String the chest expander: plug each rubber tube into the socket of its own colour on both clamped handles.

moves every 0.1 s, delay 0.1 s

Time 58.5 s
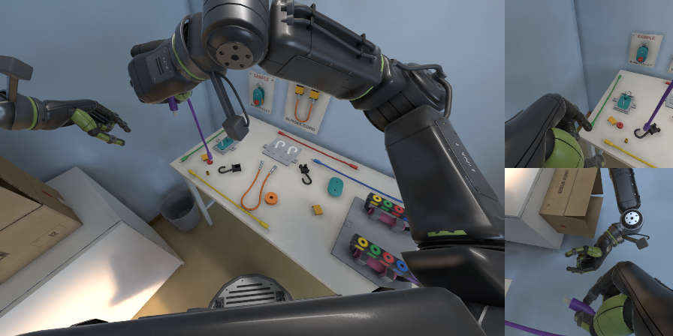C550 R455538330473561574406500466002t519535624i516561625m507545562r490543556l478542551e560532318 L413566336549586509517500402021t515479624i515428625m506457574r490460566l479461560e364551242 E495550

L501499499
hold
R502499498
hold
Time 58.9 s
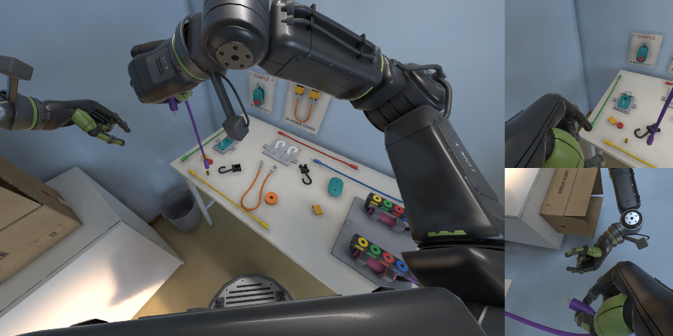C550 R455538330473561574406500466003t519535624i516560625m507545562r490543556l478542551e561532318 L413566336549586509518500402021t515479624i515428625m506457574r490460566l479461560e364551242 E495550

hold
hold
hold
hold
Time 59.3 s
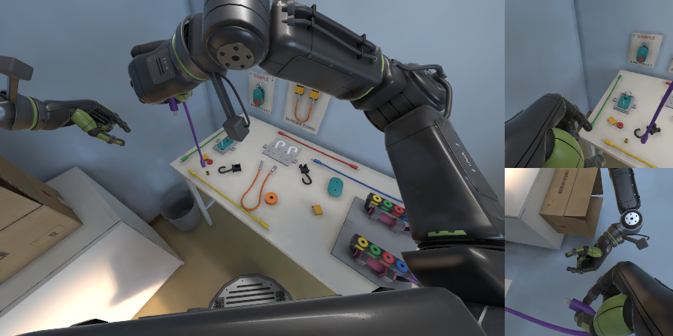C550 R455538330473561574406500466003t519535624i516560625m507545562r490543556l478542551e561532318 L413566336549586509518500402021t515479624i515428625m506457574r490460566l479461560e364551242 E495550

hold
hold
hold
hold
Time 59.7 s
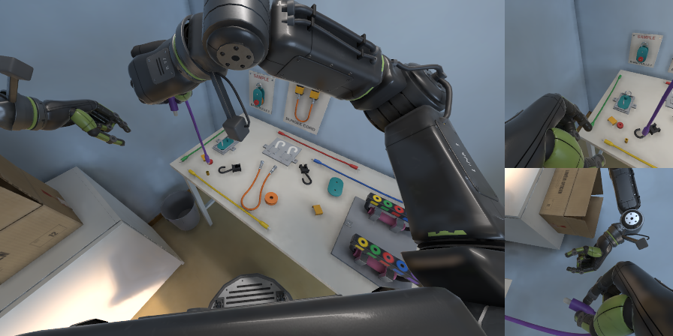C550 R455538330473561574406500466003t519535624i516560625m507545562r490543556l478542551e561532318 L413566336549586509518500402021t515479624i515428625m506457574r490460566l479461560e364551242 E495550

hold
hold
hold
hold
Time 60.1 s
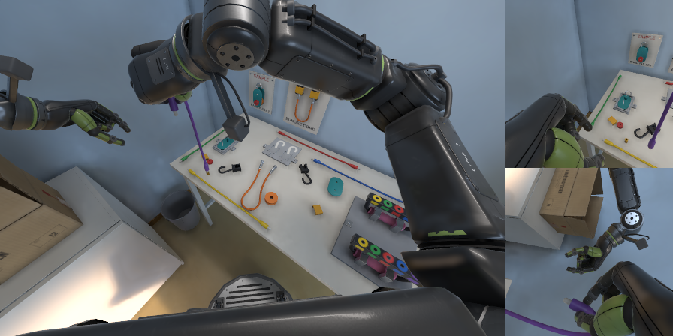C550 R455538330473561574406500466003t519535624i516560625m507545562r490543556l478542551e561532318 L413566336549586509518500402021t515479624i515428625m506457574r490460566l479461560e364551242 E495550

hold
hold
hold
hold
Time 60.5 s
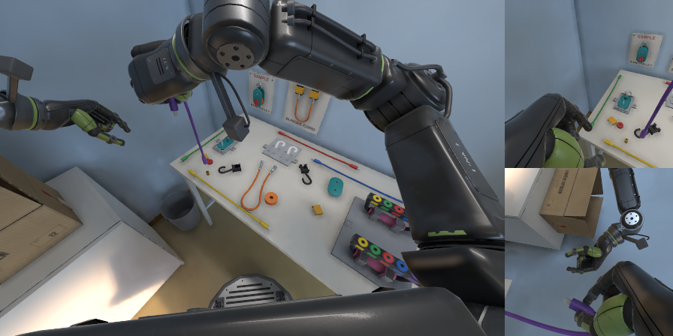C550 R455538330473561574406500466003t519535624i516560625m507545562r490543556l478542551e561532318 L413566336549586509518500402021t515479624i515428625m506457574r490460566l479461560e364551242 E495550

hold
hold
hold
hold
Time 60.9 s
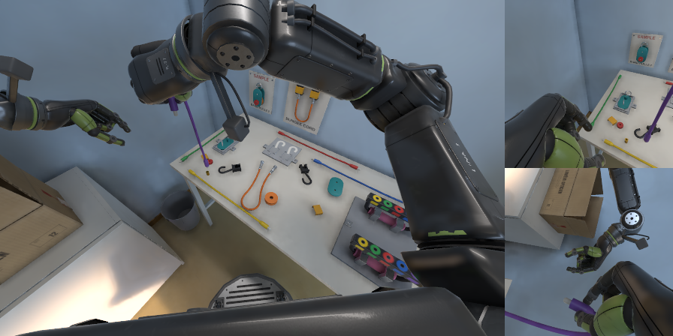C550 R455538330473561574406500466003t519535624i516560625m507545562r490543556l478542551e561532318 L413566336549586509518500402021t515479624i515428625m506457574r490460566l479461560e364551242 E495550

hold
hold
hold
hold
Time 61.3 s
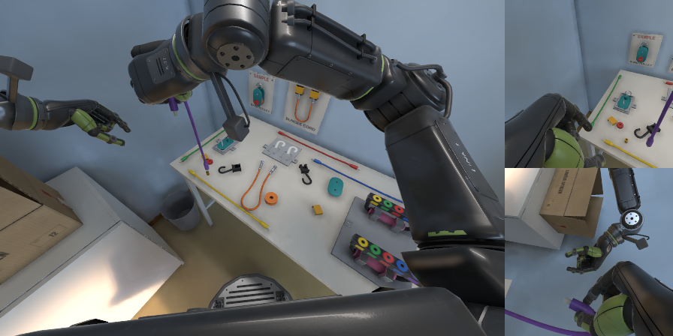C550 R455538330473561574406500466003t519535624i516560625m507545562r490543556l478542551e561532318 L413566336549586509518500402021t515479624i515428625m506457574r490460566l479461560e364551242 E495550

hold
hold
hold
hold
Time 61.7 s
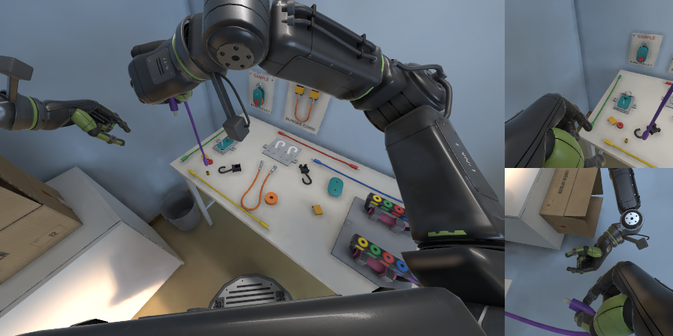C550 R455538330473561574406500466003t519535624i516560625m507545562r490543556l478542551e561532318 L413566336549586509518500402021t515479624i515428625m506457574r490460566l479461560e364551242 E495550

hold
hold
hold
hold
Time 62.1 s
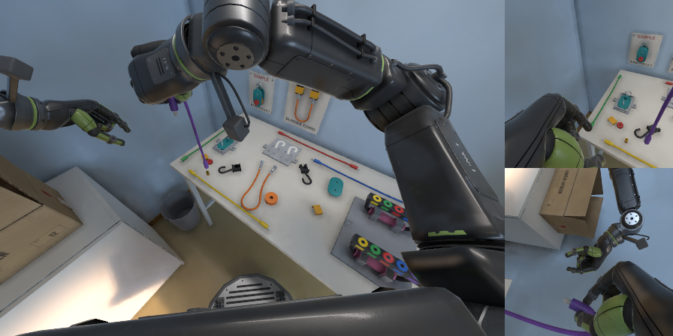C550 R455538330473561574406500466003t519535624i516560625m507545562r490543556l478542551e561532318 L413566336549586509518500402021t515479624i515428625m506457574r490460566l479461560e364551242 E495550

hold
hold
hold
hold
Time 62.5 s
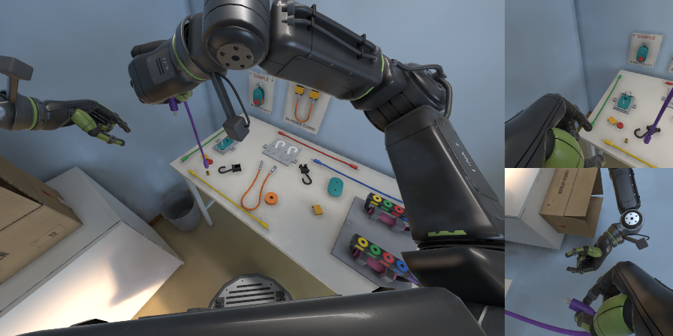C550 R455538330473561574406500466003t519535624i516560625m507545562r490543556l478542551e561532318 L413566336549586509518500402021t515479624i515428625m506457574r490460566l479461560e364551242 E495550

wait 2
B500500497
B499501490
B498502481
B497504472
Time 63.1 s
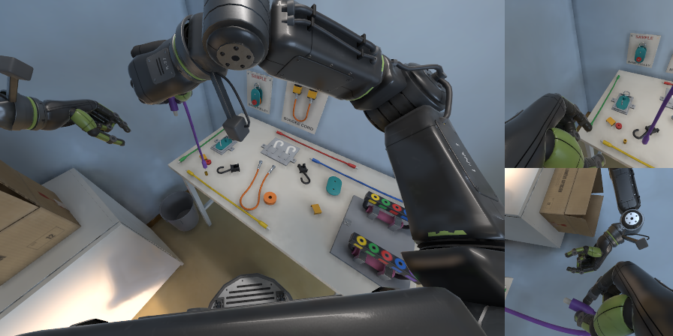C550 R455538330473561574406500466003t519535624i516560625m507545562r490543556l478542551e561532318 L413566336549586509518500402021t515479624i515428625m506457574r490460566l479461560e364551242 E495550

B496505464
B496506456
B495506449
B494507441
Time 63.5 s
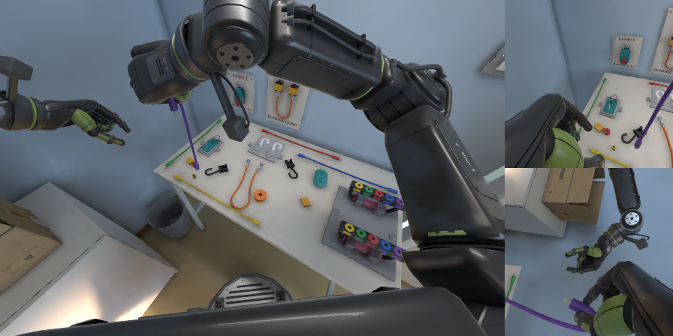C550 R455538330473561574406500466003t519535624i516560625m507545562r490543556l478542551e561532318 L413566336550586509518500402021t515479624i515428625m506457574r490460566l479461560e364551242 E495550

B494507436
B494508431
B493509427
B492510422
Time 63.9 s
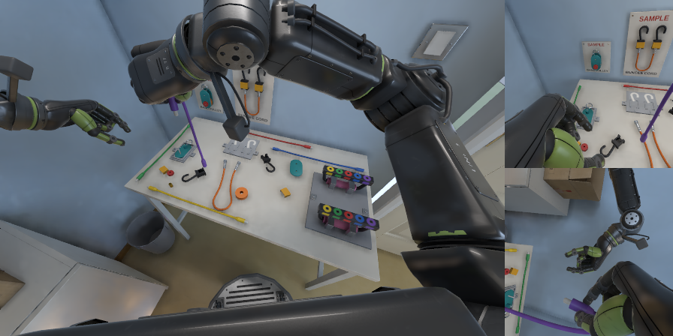C550 R455538330473561574406500466003t519535624i516560625m507545562r490543556l478542551e558532320 L413566336549586509518500402021t515479624i515428625m506457574r490460566l479461560e364551239 E495550

B492510420
B493510418
B493511417
B492511417
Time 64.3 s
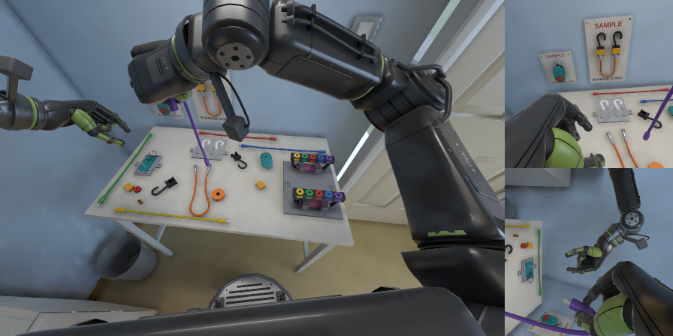C550 R455538330473561574406500466003t519535624i516560625m507545562r490543556l478542551e561532318 L413566336549586509517500402021t515479624i515428625m506457574r490460566l479461560e364551242 E495550

B492510419
B492510419
B493510423
B493509427
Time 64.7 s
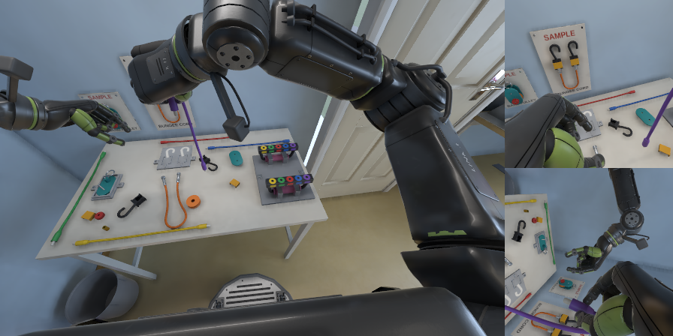C550 R455538330473561574406500466003t519535624i516560625m507545562r490543556l478542551e561532318 L413566336549586509517500402021t515479624i515428625m506457574r490460566l479461560e364551242 E495550

B494508431
B494508436
B495507443
B495506450
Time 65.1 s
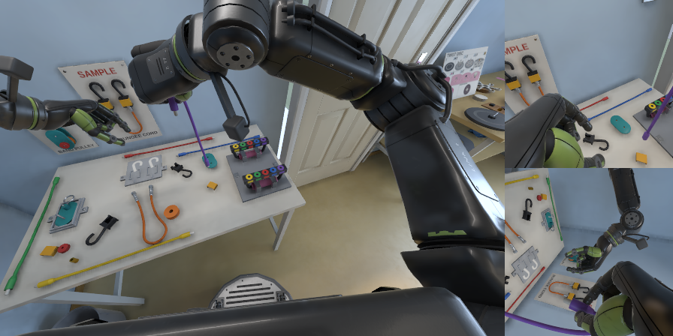C550 R455538330473561574406500466003t519535624i516560625m507545562r490543556l478542551e561532318 L413566336549586509517500402021t515479624i515428625m506457574r490460566l479461560e364551242 E495550

B496505457
B496504464
B497503472
B498502482
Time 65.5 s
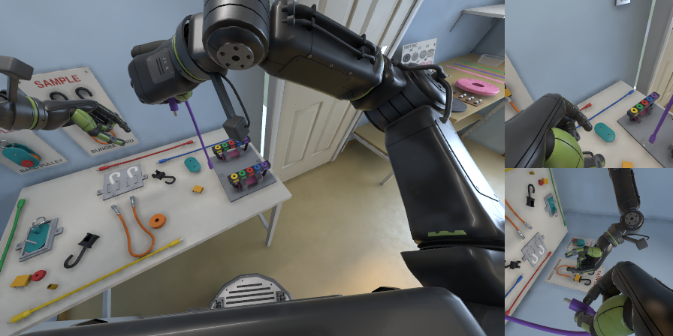C550 R455538330473561574406500466003t519535624i516560625m507545562r490543556l478542551e561532318 L413566336549586509518500402021t515479624i515428625m506457574r490460566l479461560e364551242 E495550

B499501491
hold
hold
hold
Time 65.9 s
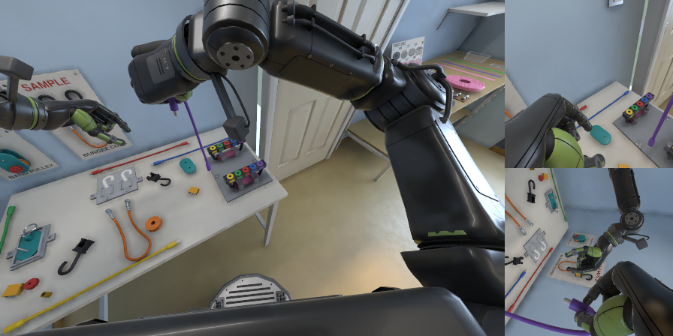C550 R455538330473561574406500466003t519535624i516560625m507545562r490543556l478542551e561532318 L413566336549586509518500402021t515479624i515428625m506457574r490460566l479461560e364551242 E495550

R502501495500499500500 L503513496500501501500
R502503491500498500500 L505528493500502503500
R502505487500497500500 L506534492500503503500
R501507483500497500500 L507534492500503503500
